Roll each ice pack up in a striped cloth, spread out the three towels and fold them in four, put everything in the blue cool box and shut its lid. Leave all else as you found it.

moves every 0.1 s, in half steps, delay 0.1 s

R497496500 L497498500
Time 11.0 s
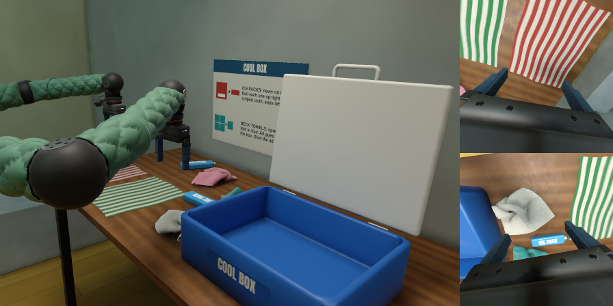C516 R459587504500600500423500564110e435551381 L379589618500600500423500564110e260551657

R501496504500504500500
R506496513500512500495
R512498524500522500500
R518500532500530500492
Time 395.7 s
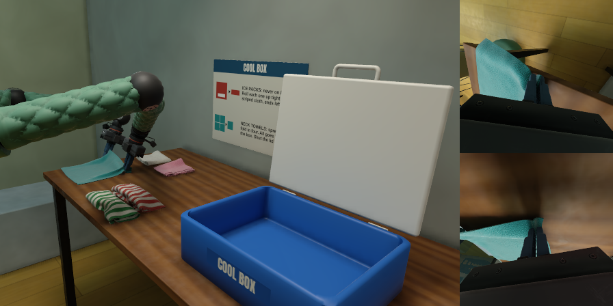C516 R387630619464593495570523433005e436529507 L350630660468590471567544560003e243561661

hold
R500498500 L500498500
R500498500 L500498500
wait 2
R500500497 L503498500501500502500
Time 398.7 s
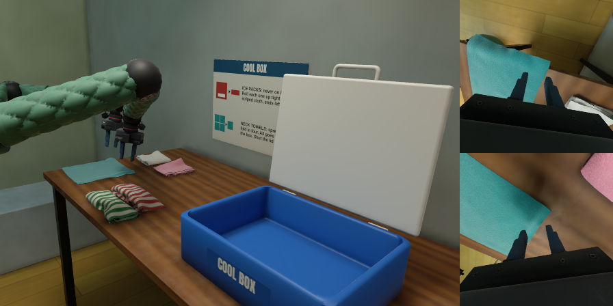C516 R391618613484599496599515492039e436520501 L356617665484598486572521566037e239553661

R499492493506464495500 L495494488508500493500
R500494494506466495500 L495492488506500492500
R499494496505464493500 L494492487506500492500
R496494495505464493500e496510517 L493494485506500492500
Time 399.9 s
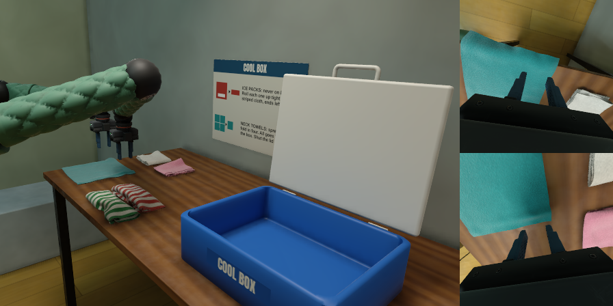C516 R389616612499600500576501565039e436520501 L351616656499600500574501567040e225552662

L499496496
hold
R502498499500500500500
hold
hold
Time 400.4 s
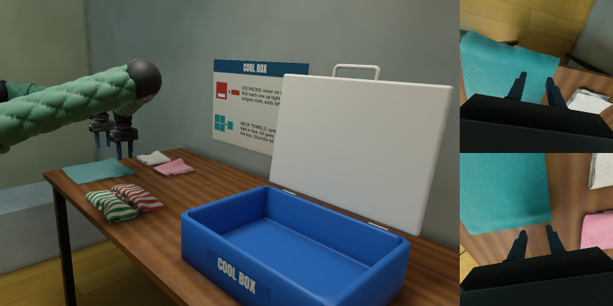C516 R390616612500600500574500567039e436520501 L350616656499600501574500567040e224551661

R502504499 L504504502500502500500
R504512502500502500500 L511512506
R507522508500504500500 L516522512499504498500
R509528511500504500500 L520526517499504498500
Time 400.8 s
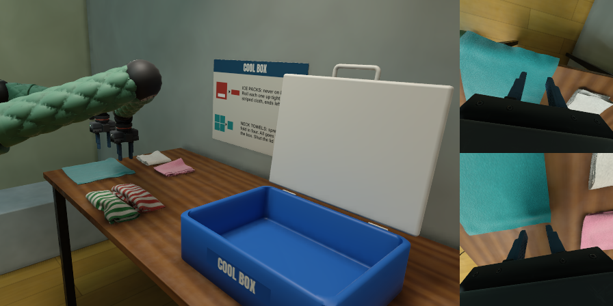C516 R390618613500600500575500566039e436521501 L351618656500600501575500567040e225552662

R509528508500504500500 L519528516500504500500
R508526506502504499500 L518526511500506500500
R505522503502504499500 L510524505
R501524502 L504522502500504500500
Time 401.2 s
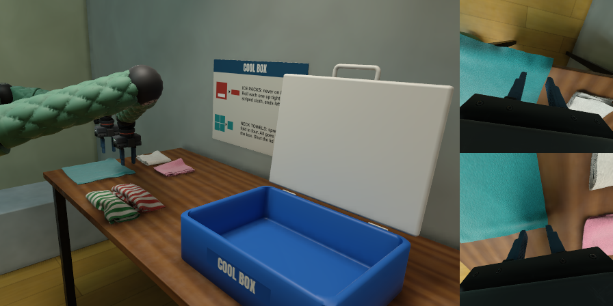C516 R392624615500600500577500564039e436525504 L355624660500600500577500564040e229555662

R499522498500502500500 L503520500
R499520498 L502518499
R500518497 L500520497e518512500
R500518497 L500518497
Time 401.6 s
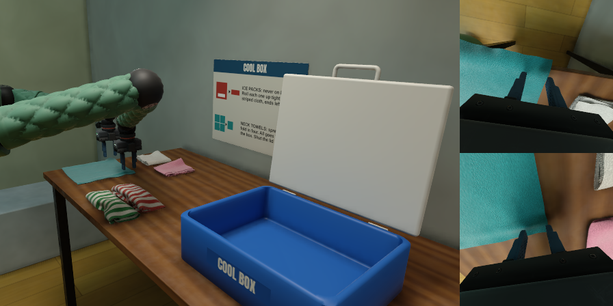C516 R392629616500600500578500563039e436528506 L356629661500600499578501562040e230558662

R500512497 L500512497
R500508497 L500506497
hold
L500498497
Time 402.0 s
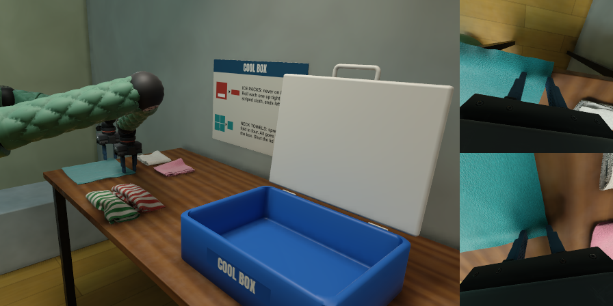C516 R392633616500600500578500563039e436529506 L356633661500600499578501562040e230559662

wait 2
R500500497 L500498497
R500502497 L500500497
R500504497 L500502497
R499502498 L500504497
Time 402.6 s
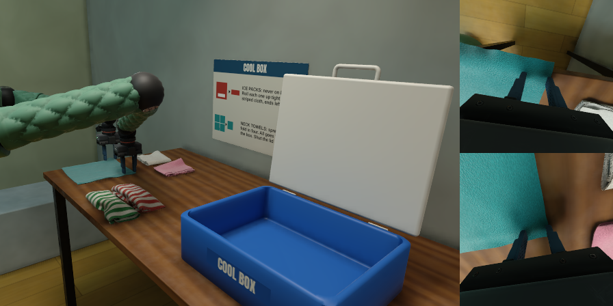C516 R392633615500600500578500563039e436530506 L356633661500600499578500562040e230559662

R499502498 L500504497
R500504497 L500504497500500500497
R500504497 L500504497
R500506497
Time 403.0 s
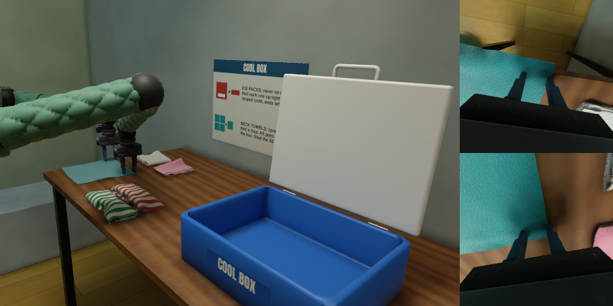C516 R392634616500600500578500563038e436530507 L356634661500600499578500563040e230560662

hold
R500504497
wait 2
R499502496500500500494 L497504497500500500495
L496502495
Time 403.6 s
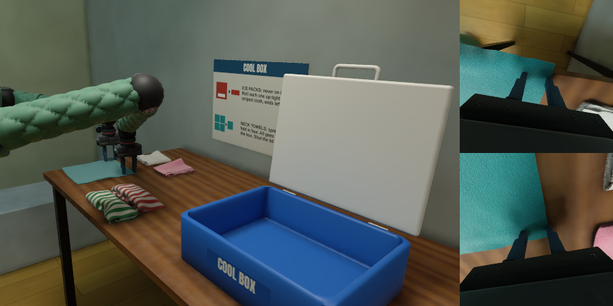C516 R392634616500600500578500563038e436531507 L356634661500600499578500563037e231560662

R498502494500500500490 L496502495500500500490
R496502493 L495502494
R495502494500500500494 L495502494500500500496
R493502492 L495502494
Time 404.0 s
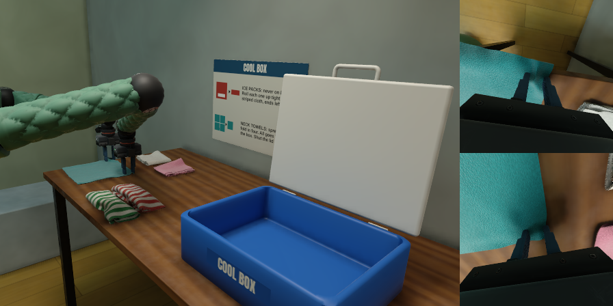C516 R392634615500600500578500563023e436531507 L355634660500600499578500562024e230560662

R495502494500500500495 L495502494500500500494
R496502493 L495502494
R496504493500500500495 L495504494500500500496
R496504493 L493502495
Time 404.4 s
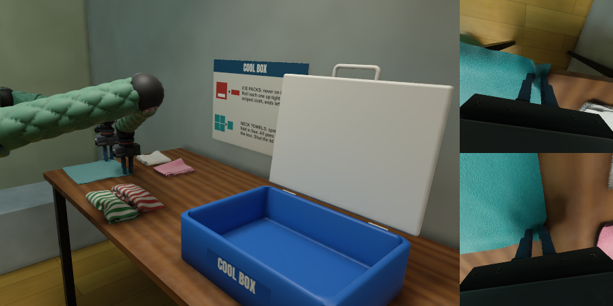C516 R391634614500600500578500563014e436530506 L355634659500600499578500562014e229560662

R496502493500500500496 L493502495501500502495
R496502493 L495504494
R496504493500500500497 L495504494500500500497
R495504494 L493502495
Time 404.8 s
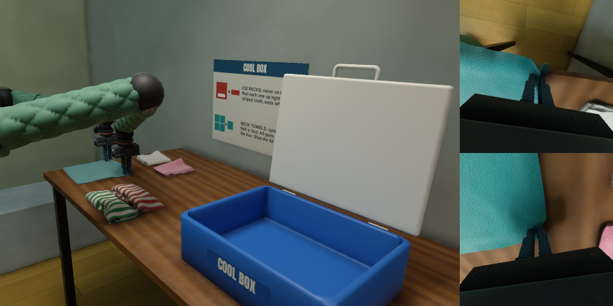C516 R390634614500600500578500563005e437530506 L354634659500600500578500562005e228560662

R495504494 L493502495
R495502494500500500500 L495504494
R496504493 L495504494
L496502495500500500490
